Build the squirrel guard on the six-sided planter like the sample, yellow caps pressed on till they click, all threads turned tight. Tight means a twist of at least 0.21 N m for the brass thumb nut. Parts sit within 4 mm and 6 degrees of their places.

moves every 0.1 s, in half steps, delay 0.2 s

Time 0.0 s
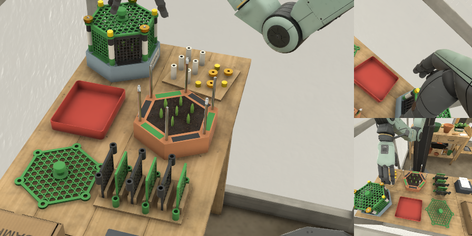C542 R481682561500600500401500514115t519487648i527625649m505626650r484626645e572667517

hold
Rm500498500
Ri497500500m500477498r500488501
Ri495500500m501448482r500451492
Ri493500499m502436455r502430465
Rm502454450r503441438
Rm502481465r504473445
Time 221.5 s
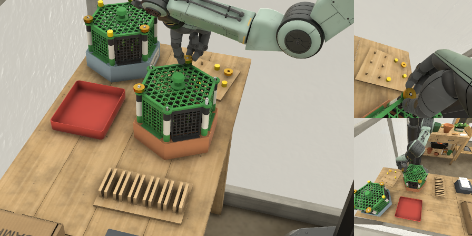C542 R515711550501600498576500566021t520534648i531573650m508574650r487552567e574653493

R502500500500500500500
hold
Rt500510498i500497499m500495498
Rt500504499i500499499m500498499
R502500498500494502500t500499500i500501500m500501500
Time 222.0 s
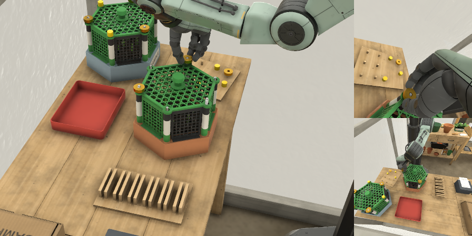C542 R515711550502600498581500559021t520534648i530573650m508574650r487552567e570650495

R500502498502482502500
R500502498502466502500i500501500m500501500
R499502496504444501500t500499500i500501500m500501500
R499502496504426501500t500497500i500503500m500503500
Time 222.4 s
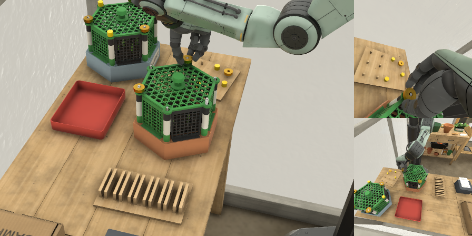C542 R515711550502600499575500566024t520532649i531575650m508575650r487552567e572651494

R499502496504418501500t500494500i499508500m500508500r500498503
R500500498502418502500t499496500i499509500r500497507
R500500500500420502500t499499500i500506500r500497508
R500498500500420502500t500502500i500501500r500499507
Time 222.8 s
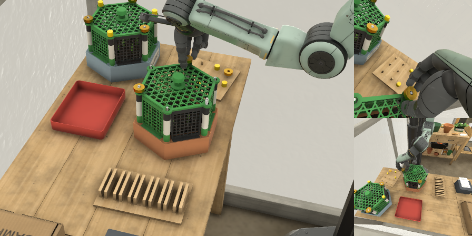C542 R515712549501600501528499596034t520528649i530581650m508581650r487551569e587662487

R502498500502424502500t500502500m500500499r500500505
R502498502503430504500i500498500r500500504
R500498500501434504500
R500498500500436502500
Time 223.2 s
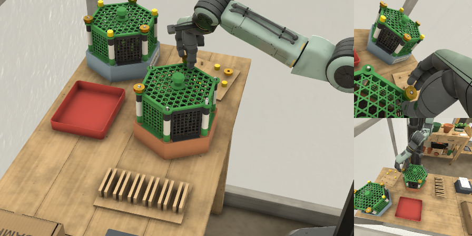C542 R515712549501600502470499595036t520529649i530584650m508583650r487549578e602669483

R500500502500438502500
R498500502500440502500
R500498502500442502500
R500498502500442500500
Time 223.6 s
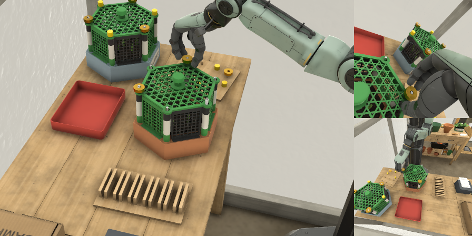C542 R515712549499600501429498570035t520529649i530583650m508583650r487549579e610670483

R500498502498442500500
R500500500498440500500
R500500502500438502500
R500500502500436500500
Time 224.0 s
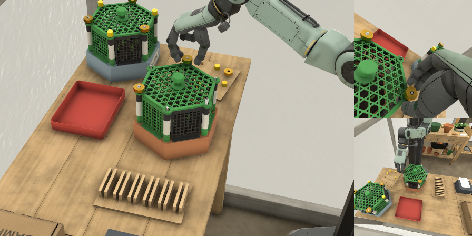C542 R515712549499600501405499532035t520529649i530583650m508583650r487549580e610670487

R500498502498432500500
R500498502498426500500
R498500502500422500500
R498500502500420498500
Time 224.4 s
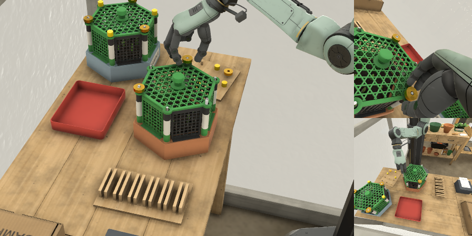C542 R515712549498600500402498481035t520529649i530583650m508583650r487549580e605666497

R500498502500420498500
R500498500500420498500
R500498500500426498500
R500498500500430498500
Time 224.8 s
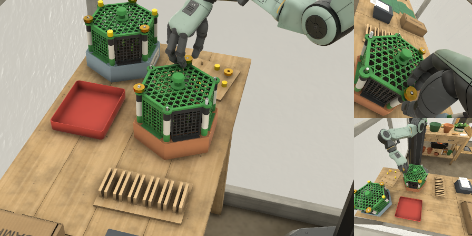C542 R515712550498600499431498428035t520529649i530583650m508583650r487549580e593657511

R498498498500436498500
R498498500500442498500
R500500500500446500500
R500500500500454500500
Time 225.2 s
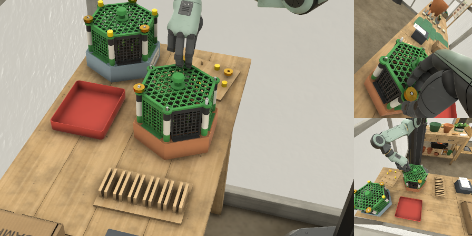C542 R515712550499600498476498403035t520529649i530583650m508583650r487549580e579643521

R500498500502464498500
R500498500502480500500
R500498498500494500500
hold
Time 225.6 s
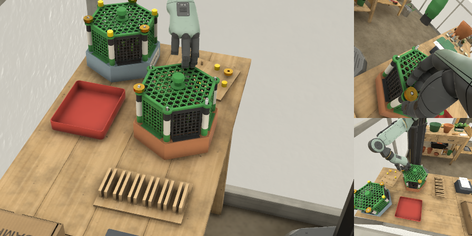C542 R515712550500600498508498400035t520529649i530583650m508583650r487549580e568628526

hold
Rt500501500i500498500
Rt500504500i500495500m500496500
Rt500505500i500494500
Ri500494500m500496500
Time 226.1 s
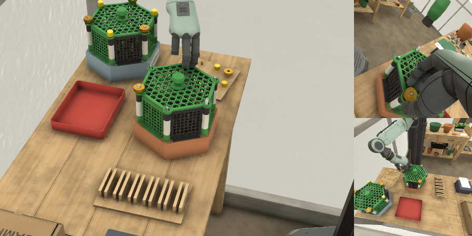C542 R515712550500600498509498400035t520529649i530583650m508583650r487549580e567627527

R500500500500502500500t500504500m500496500
R500500498500506500500t500499500m500496500
R500500498500516500500t500505499i500497499m500499500
R500500500500530500500t501514496i499493498m500497498r500500497
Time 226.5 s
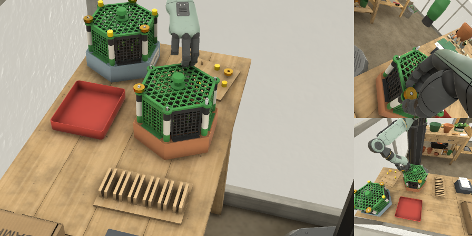C542 R515712550500600498509498400025t520533649i531576650m508578650r487549580e567627527

R502500500500544500500t502522494i499490497m500494497r500500496
R502500498500552500500t503519495
R502500498500558502500i499490497m500493498r500500497
R502500498500566502500t504516496m499494498r500500497
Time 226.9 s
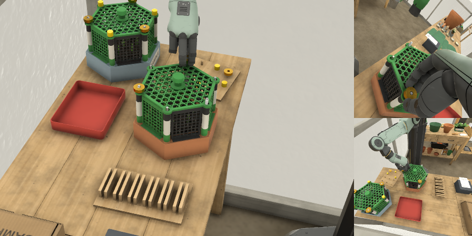C542 R515712550500600498487498401021t518535648i531575650m508576649r487549577e574637524

R502500498500572500500t504514496i498492497m499495498r500500497
R502500498500576500500t504513497i498493498r500501497
R502500498500578502500m500496499r500501497
R502500498500580502500t504512497r500501497
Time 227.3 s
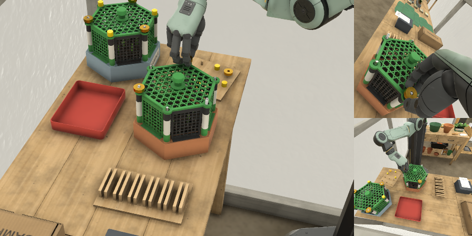C542 R515712550500600499441499419021t518535648i531574650m508576649r487549573e588652516

R502500498500580502500r500501497
R500500498500578502500
R500500498500574500500t504511497i499493498r500501498
R500500498502568500500m500496498r500501499
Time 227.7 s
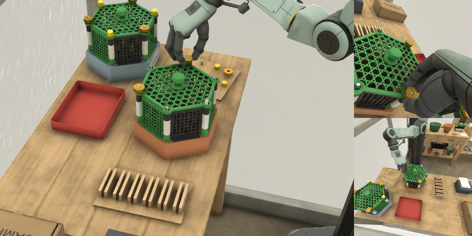C542 R515712550499600499405498468021t519535648i531575650m508576649r487550569e601663502

R500500498502564500500t504510498
R500500498502562500500
R500500498502562500500t503511498
R502500498502560500500
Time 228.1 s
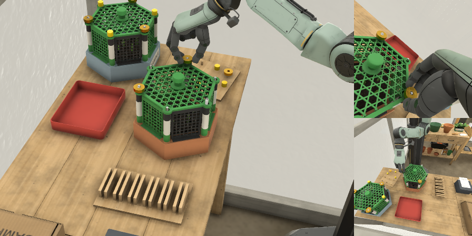C542 R515712549499600500402499521021t519535648i531575650m508576649r487551568e608669490

R500500498502558500500
R500500498502558500500
R500500498502560500500t503509498m500496499
R500500498500560500500m500497499
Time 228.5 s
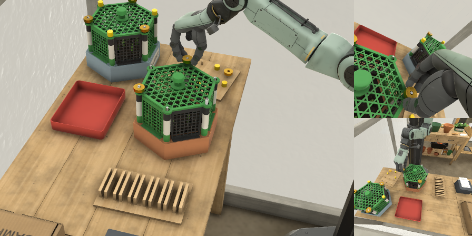C542 R515712549499600501422499562021t519536649i531575650m508576649r487551568e611670484

R500500498500560498500t503508498
R498500498502562498500t503507498i499493498
R498500498502566498500
R500500498500572498500t503508498
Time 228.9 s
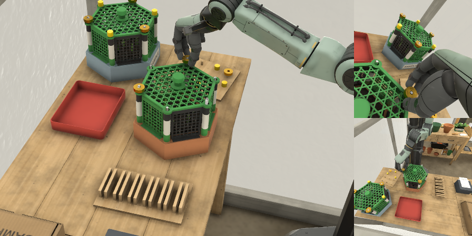C542 R515712549498600501458499591021t519536649i531576650m508577649r487551568e607670482

R498500498500576498500t503509498i498492498m500496499
R498500498500580498500t503510498
R498500498499582496500
R498500500499582496500
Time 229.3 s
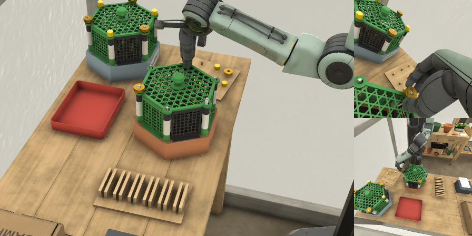C542 R515712549499600501511499599021t520535649i531576650m508576649r487551568e595666484

R498500500499582496500
R500500500500568498500
R500500500498550498500t502509498i499493498m500498499
R500500500498528498500t502508498
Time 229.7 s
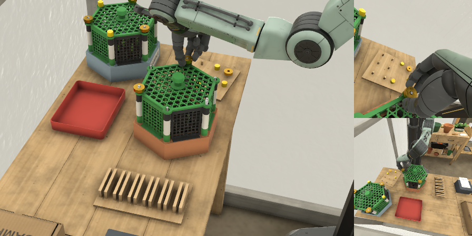C542 R514712549500600502568498574021t520535649i531576650m508576649r487551568e577655491

R502500498500510498500t502507498
Rt502506499i499495499m500499500
Rt502507498i499494498
R500500500t501508498m500498499
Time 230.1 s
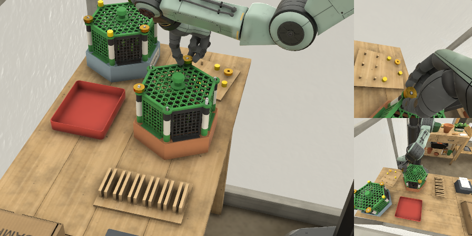C542 R515712549501600502584498555022t520535649i531575650m508576649r487551568e570649495

Rt501504499i499497499m500499499
R500500500498498500500t500499500i500500501m500500499
R500500500500490500500i500501500m500501500
R500500498500480500500t500499500m500501500
R500500498500458500500t500499500i500501499m500502500
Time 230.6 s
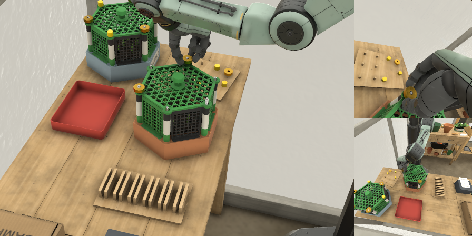C542 R514712549501600501583498555023t521534649i531576651m508576649r487551568e570649495

R502500500500436500500t500498500i500502500m500503500
R502500498500424500500t500495500i500506500m500506501r500499502
R502498498502418502500t500496500i499507500m500504501r500498506
R502498498502418502500t499498500i499504500m500503501r500499506
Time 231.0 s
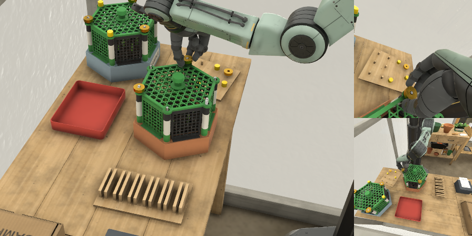C542 R514712549501600501562499578027t520532649i531578650m508578649r487551568e578656490

R502500500500420500500r500499507
R500500500500424502500i500499500r500499506
R500500500500428502500r500499505
R502500500500432502500
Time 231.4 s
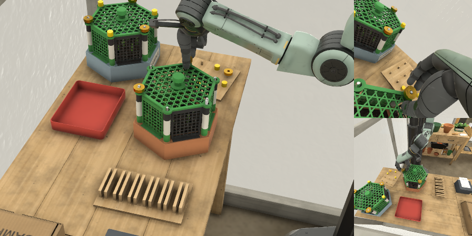C542 R515712549501600501504499600035t520529649i530584650m508583650r487550574e596666484

R500500502500436502500
R500500502500438502500
R500502500500440502500
R500500500500440502500
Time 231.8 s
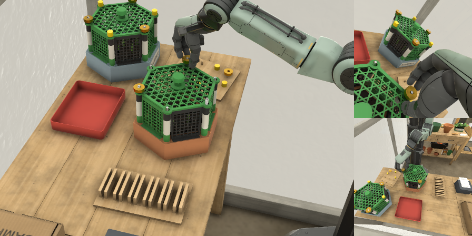C542 R515712549500600502453499588035t520529649i531583650m508583650r487549579e607670482

R500500502498440500500
R500500502498442500500
R500500502498442500500
R502502500500442500500
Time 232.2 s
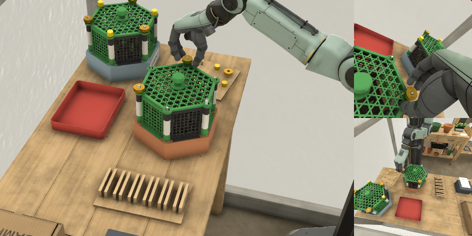C542 R515712549499600501418498558035t520529649i531583650m508583650r487549579e611670484

R500500502500438502500
R500500500498434500500
R500498502498432498500
R500500502500428498500
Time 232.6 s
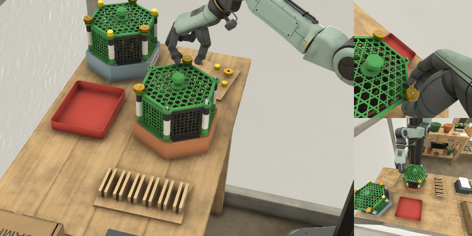C542 R515712549498600501401498515035t520529649i531583650m508583650r487549579e608669491

R498500502500424500500
R498500500498422500500
R500500502498420498500
R500500502500420498500
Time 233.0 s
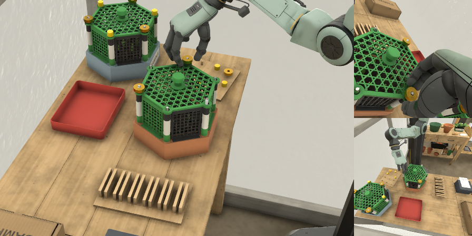C542 R515712549498600500408498460035t520529649i531583650m508583650r487549579e600663503

R500498500500424498500
R500498500500428498500
R500498500500434498500
R500498500500440498500
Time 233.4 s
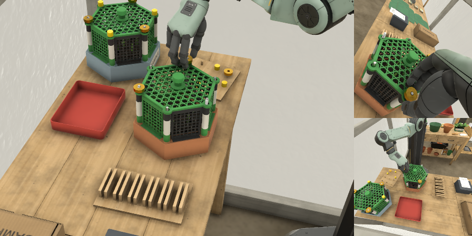C542 R515712550498600499447498415035t520529649i531583650m508583650r487549579e587650516

R500498500502446498500
R498498498502454500500
R498500498500464500500
R500498500500478498500
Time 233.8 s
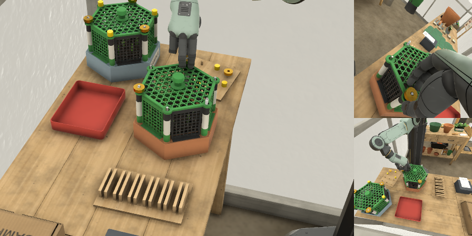C542 R515712550500600498492498400035t520529649i531583650m508583650r487549579e573636524

hold
hold
hold
Rt500501500i500498500m500499500
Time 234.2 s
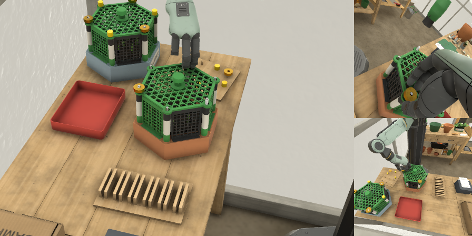C542 R515712550500600498510498401035t520529649i531583650m508583650r487549579e567626527

Rt500505500i500494500m500495500
Ri500494500
Rt500505500i500494500m500495500
R500500500500502500500t500504500m500496500
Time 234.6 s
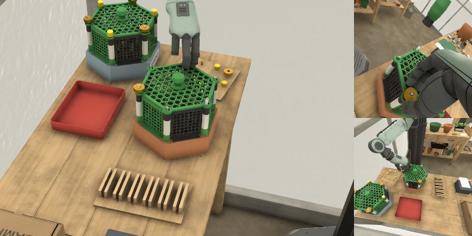C542 R515712550501600498510498400032t520530649i531581650m508581650r487549579e567626527

R500500500500506500500t500502499i500498499m500499499
R500500500500518500500t501509497i499495498m500497498r500500498
R500500500500530500500t501515495i499492497m499494497r500500496
R502500500500542502500t502516496i499491498
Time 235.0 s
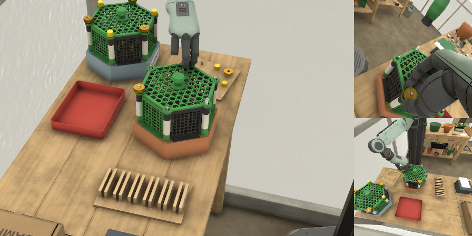C542 R515712550501600498507498400023t520534649i531576650m508577650r487549579e567627527

R502500500500552502500t502517495i499491497m500493497r500500497
R502500498500558500500i498490497m500494498r500500497
R502500498500564500500m500493498r500500497
R500500500500570502500t503516496r500501497
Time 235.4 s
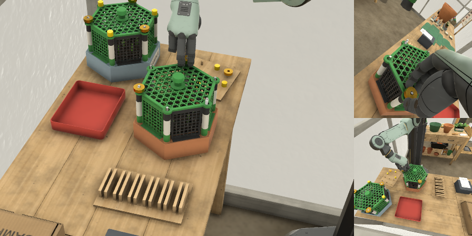C542 R515712550500600499476499403020t519536648i531575650m508575649r487549575e577641522

R502500500500574502500r500501497
R502500498500578502500t503515496m500494498r500501497
R500500498500580500500t503514497i499491498r500501497
R502500500500580500500t503513497i499492498m500495498
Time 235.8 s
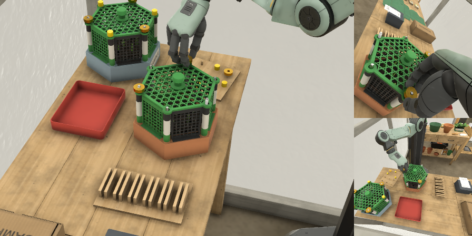C542 R515712550499600499431499428020t519536648i531575650m508575649r487549571e591655513

R502500500500578502500r500501498
R502500498502574502500t502510498i498493498m500496499r500501499
R500500498502568500500t502509498
R500500498500564500500t502508498i498494498m500497499
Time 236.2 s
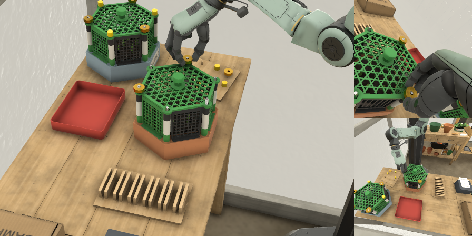C542 R515712550498600499402498481020t519536648i531575650m508575649r487551568e603665499

R500502500500562500500t502507498i499494498
R502502500502562500500
R502500498502560500500
R500500498502558500500t502508498i499493498
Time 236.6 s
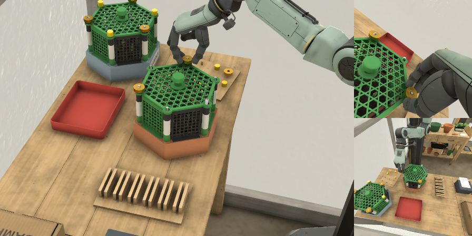C542 R515712549498600500405498532021t519536648i531576650m508576649r487551568e610669488

R500500498502558498500t502509498i498492498m500495498
R500500498500558498500
R500500500500558498500
R500500500502560498500
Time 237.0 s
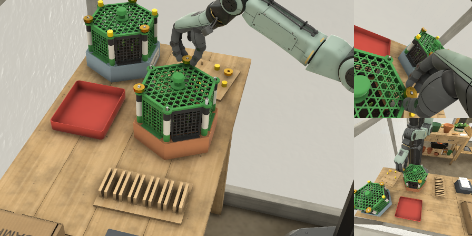C542 R515712549498600501429498570021t520536648i531576650m508576649r487551568e611671483

R500500498502564498500
R500500498500566498500
R500500500500570500500
R500502500500576498500
